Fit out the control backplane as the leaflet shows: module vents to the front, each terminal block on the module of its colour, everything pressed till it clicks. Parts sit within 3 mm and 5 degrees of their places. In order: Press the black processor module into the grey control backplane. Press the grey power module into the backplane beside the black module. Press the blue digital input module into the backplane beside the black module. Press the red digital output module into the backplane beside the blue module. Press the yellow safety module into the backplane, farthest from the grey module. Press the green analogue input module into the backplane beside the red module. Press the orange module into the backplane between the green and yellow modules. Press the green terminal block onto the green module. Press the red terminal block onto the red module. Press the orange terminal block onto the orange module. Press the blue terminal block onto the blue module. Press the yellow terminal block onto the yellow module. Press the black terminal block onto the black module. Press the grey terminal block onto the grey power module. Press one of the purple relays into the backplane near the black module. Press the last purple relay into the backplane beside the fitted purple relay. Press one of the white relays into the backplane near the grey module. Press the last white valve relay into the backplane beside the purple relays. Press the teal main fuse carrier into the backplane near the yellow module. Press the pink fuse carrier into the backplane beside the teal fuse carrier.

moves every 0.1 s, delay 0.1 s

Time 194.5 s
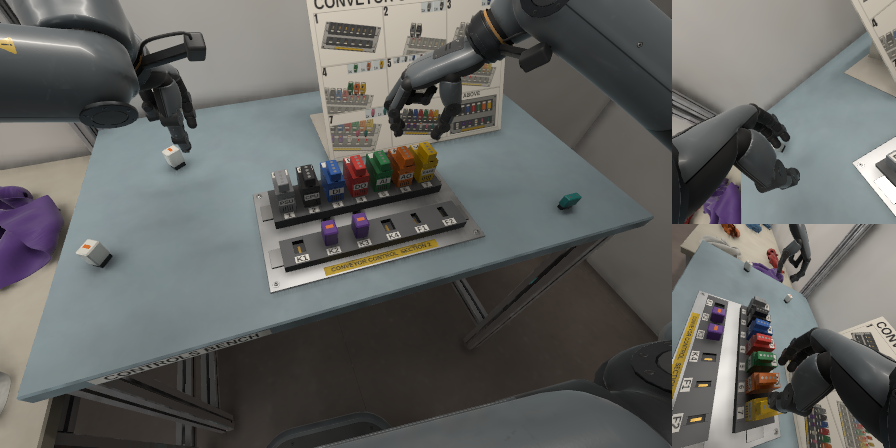C552 R533574358500600500404500526043t517517623i526576624m506576625r487540567e612556292 L438570355501600500533500406043t516483623i526424624m506424625r487460567e391505258

L461502537500472501500e518501528
L464503535500474501500
L469506531500477501500
L479509522500484501500
L488510513500491501500
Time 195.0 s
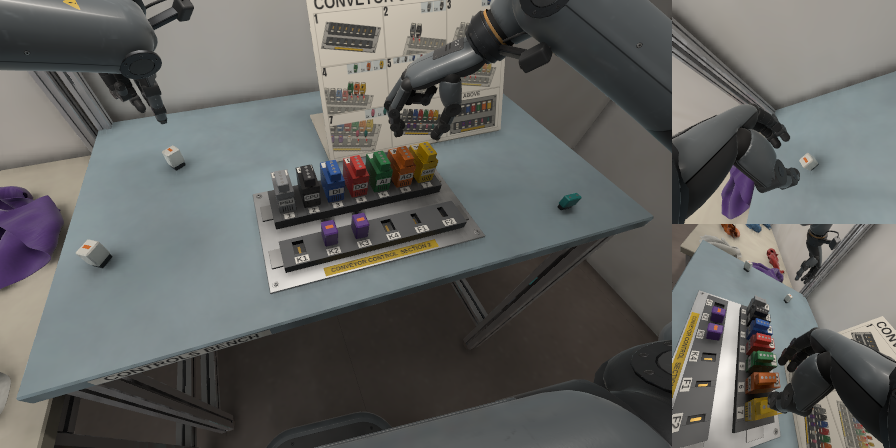C552 R533574358500600500404500526043t517517623i526576624m506576625r487540567e612556291 L419572373500600500573500432043t516483623i526424624m506424625r487460567e400506271

L495506505500496501500
L499502501
hold
hold
hold
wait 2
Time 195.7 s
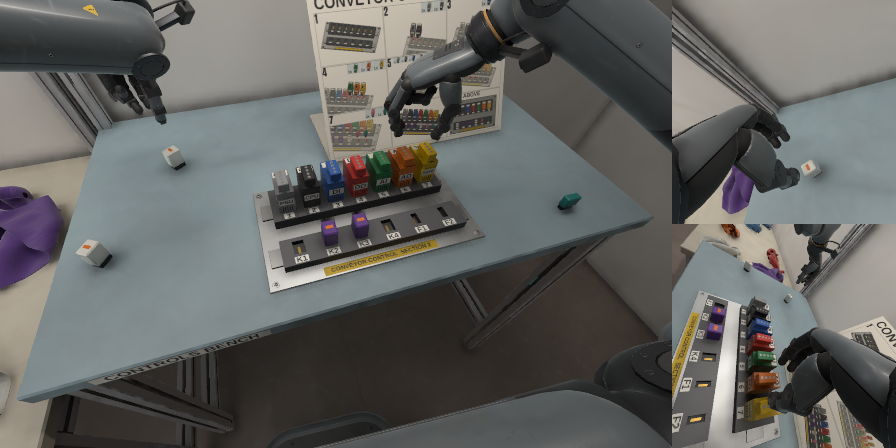C552 R533574358500600500404500526043t517517623i526576624m506576625r487540567e612556291 L417574375500600500577500436043t516483623i526424624m506424625r487460567e402508275

L502499498499501498500
L504498495498503496500e493503495
L505496491497506495500e487507492
L505493487496509494500e482510489
L505488485497511492500e478512485
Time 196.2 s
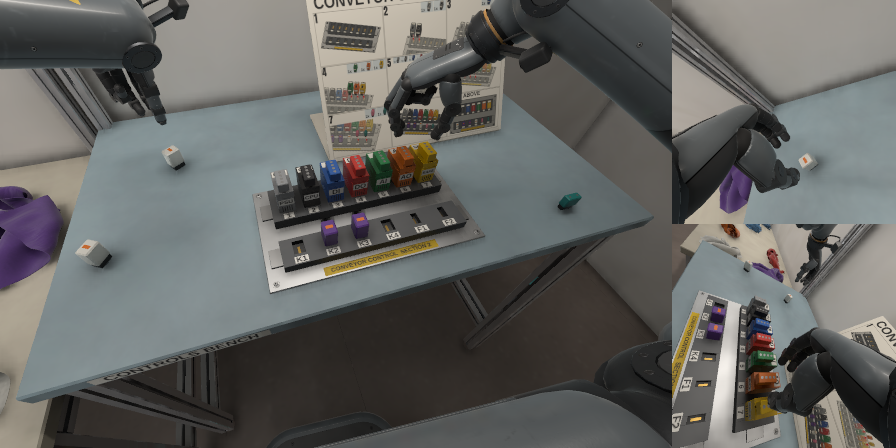C552 R533574358500600500404500526043t517517623i526576624m506576625r487540567e612556291 L420572372507600495570492430043t516483623i526424624m506424625r487460567e397510272

L502482482497513492500e476514481
L498475479498514493500e475515476
L492468476500515494500e475516472
L486464472502516496500e477514468
L481462470503515499500e480511465
